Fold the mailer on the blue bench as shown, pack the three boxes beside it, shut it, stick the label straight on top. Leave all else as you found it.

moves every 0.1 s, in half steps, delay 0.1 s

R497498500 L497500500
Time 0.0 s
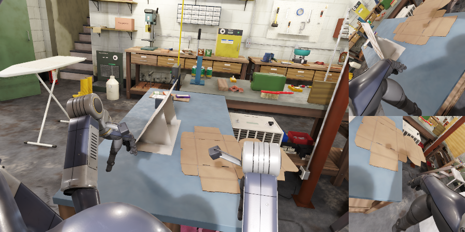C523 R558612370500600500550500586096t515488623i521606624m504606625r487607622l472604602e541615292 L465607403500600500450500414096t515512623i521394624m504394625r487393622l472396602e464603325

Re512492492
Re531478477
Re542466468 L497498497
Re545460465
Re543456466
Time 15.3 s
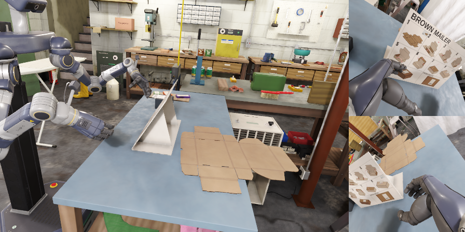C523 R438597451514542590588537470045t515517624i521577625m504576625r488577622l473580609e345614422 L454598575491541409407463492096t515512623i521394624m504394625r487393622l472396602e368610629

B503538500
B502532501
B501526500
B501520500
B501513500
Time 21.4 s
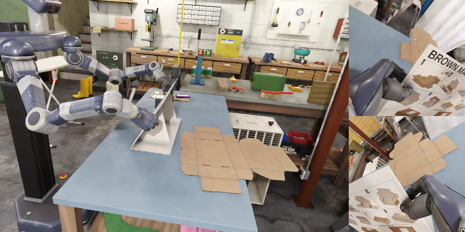C523 R482600480514542590588537469004t515534624i521553626m504553625r488552622l472553609e378599448 L495599575491541409407463493001t515464625i521447626m504448626r487448622l472447609e401596638

R513434498t501516495i499493496m500498498r500497499l500498500 L514432499t503482493i499508496m500507497r501504498l501502499
R517438496t502519493i499490496m501496498r500496498 L520438499t503479492l500502499
R522446496i499490496r501496498 L523448499500500500500i499508497
R522460496i500489496m500496499 L521460500t503480492i499509496m501506497r500501499l499500500e522458487
R518474498i499488495l501499500 L518472500
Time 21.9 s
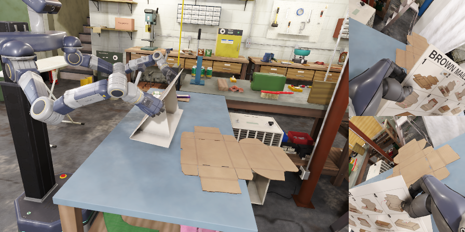C523 R488584479514542590588537469000t516539623i521553625m504552624r487550621l472551609e385588447 L500584574490541409407463493000t515462624i521448625m503450625r488451621l472450609e408585636

R508486497t501516494i499488495 L510486501
R500492497
hold
hold
R500492503499500499500 L497496506499498499500
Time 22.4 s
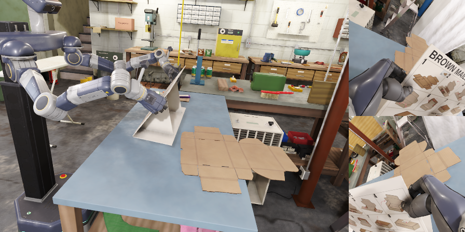C523 R490581479514541590588537469000t516539623i520553625m504552625r488550621l473550609e387584448 L502581573490541409407463493000t515462624i520448625m504450625r488450621l472449609e411581634

R505482507496498496500 L496496510497498497500
R508472509493498496500 L496494513493496496500
R509466511491496495500 L495494514490494496500
R509464514491496495500 L494494516490494496500
R509464514491496495500 L497494516493496496500
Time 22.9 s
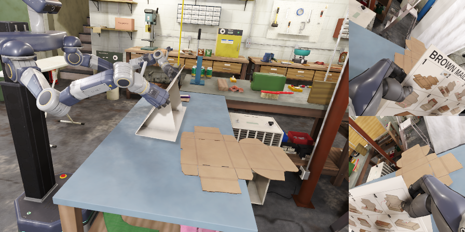C523 R493576481513546588590532470000t516539623i520553625m504552625r488550621l473550609e390579450 L502580576494536407407465492000t515462624i520448625m504450625r488450621l472449609e409584636

R508470509493496496500 L496494513493496496500
R506478505494498497500m501496498r500498499 L496496510
R501486501 L497496506499498499500
Lt502481493r500501500l501501500
R496498499 L496498502500500500500
